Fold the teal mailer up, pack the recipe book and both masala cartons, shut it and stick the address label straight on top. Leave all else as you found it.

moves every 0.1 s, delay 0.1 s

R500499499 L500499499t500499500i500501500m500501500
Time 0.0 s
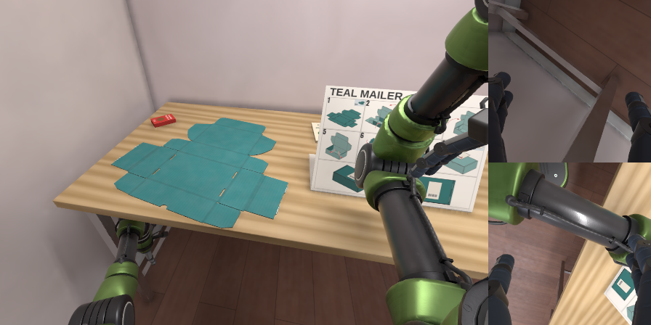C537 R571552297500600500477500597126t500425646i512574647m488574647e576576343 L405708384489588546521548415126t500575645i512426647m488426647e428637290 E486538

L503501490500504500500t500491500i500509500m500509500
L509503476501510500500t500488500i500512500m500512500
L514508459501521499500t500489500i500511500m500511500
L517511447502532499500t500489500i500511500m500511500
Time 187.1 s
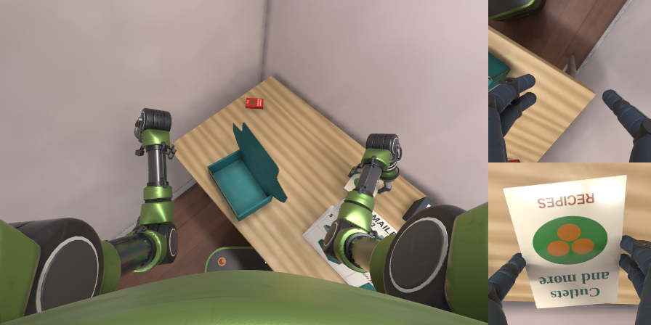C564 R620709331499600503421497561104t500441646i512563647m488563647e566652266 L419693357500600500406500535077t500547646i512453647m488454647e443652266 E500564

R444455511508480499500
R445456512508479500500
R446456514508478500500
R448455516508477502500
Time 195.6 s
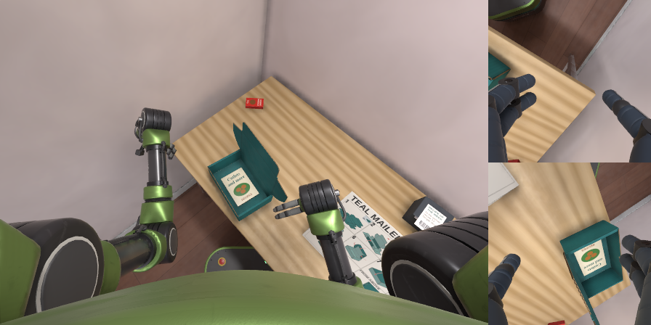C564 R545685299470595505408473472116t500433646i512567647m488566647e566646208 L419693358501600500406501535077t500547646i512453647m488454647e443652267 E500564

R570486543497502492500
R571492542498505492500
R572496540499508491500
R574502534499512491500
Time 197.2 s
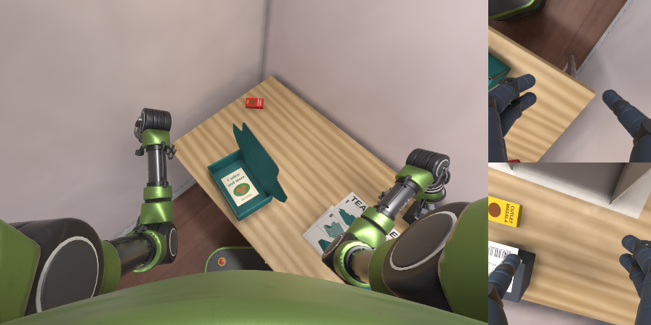C564 R641696299492599485411500546116t500433646i512567647m488566647e565653257 L419693357501600500406501535077t500547646i512453647m488454647e443652266 E500564

R556522443494517502500
R553522441496516503500
R551522440497515503500
R545520445497513503500
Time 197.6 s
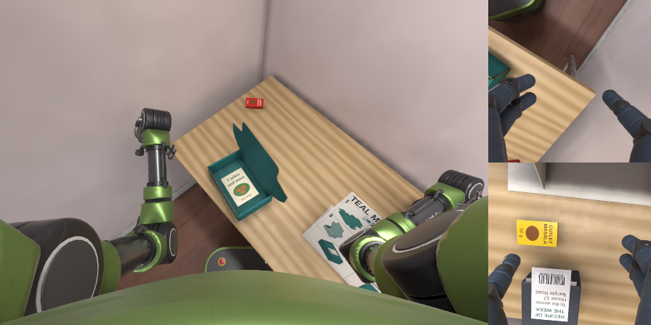C564 R659704280486597481422501563116t500433646i512567647m488566647e576651259 L418693357501600500406500535077t500547646i512453647m488454647e443652266 E500564

R537516454498510503500
R524510470498507502500
R512504484
hold
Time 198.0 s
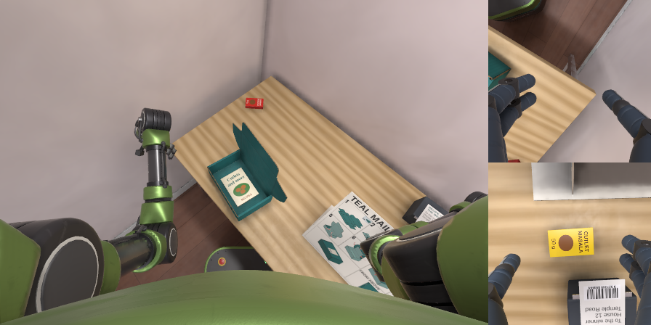C564 R670709266480596481430499571116t500433646i512567647m488566647e588648259 L418693357500600500406500535077t500547646i512453647m488454647e442652266 E500564

R500499498500500499500
hold
hold
R499509500
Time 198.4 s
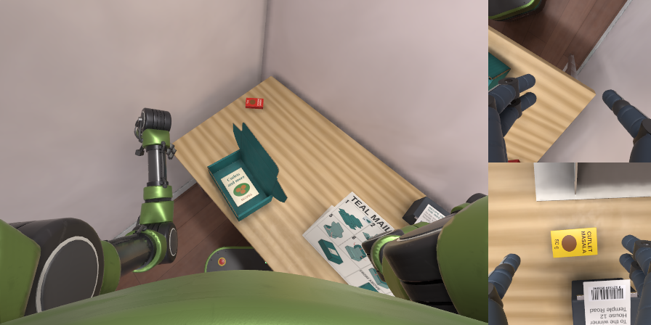C564 R671709265480596481430500572116t500433646i512567647m488566647e589647259 L418693357501600500406500535077t500547646i512453647m488454647e443652266 E500564

R498520500
R496531500499501501500
R495537500
R495541500
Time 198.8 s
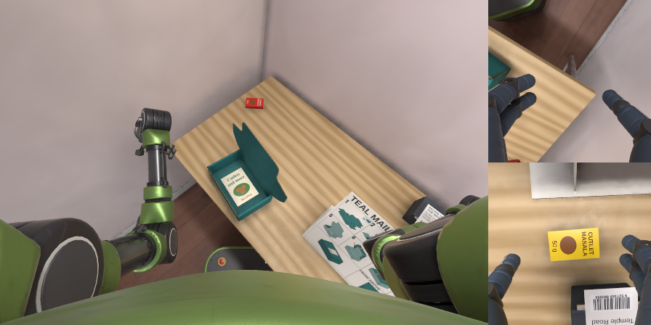C564 R670716266479596480431500572116t500433646i512567647m488566647e589647259 L418693357500600500406500535077t500547646i512453647m488454647e442652266 E500564

R496542500
R497539500500501500500
R498533500
R498526499
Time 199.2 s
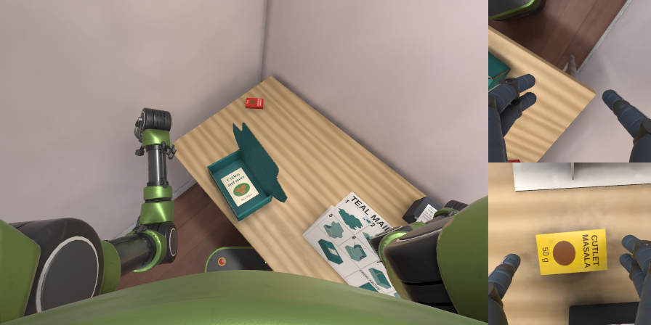C564 R669730266478596480431500573116t500433646i512567647m488566647e593645261 L418693357501600500406500535077t500547646i512453647m488454647e442652266 E500564

R499518499
R499510499
hold
hold
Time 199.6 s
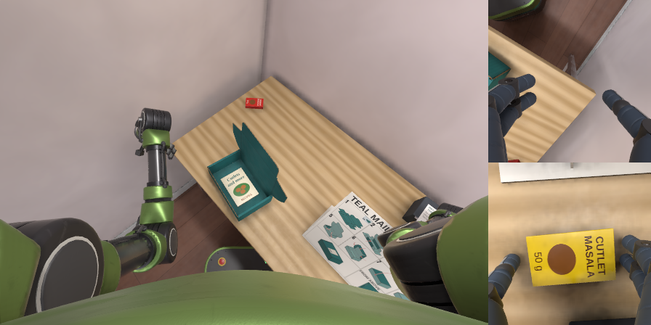C564 R669737266478596480432500573116t500433646i512567647m488566647e597643262 L418693357500600500406500535077t500547646i512453647m488454647e442652266 E500564

Rt500504500i500496500m500496500
Rt500505500i500495500m500495500
Ri500495500m500495500
Rt500504500i500495500m500495500
Rt500504500i500495500m500494500
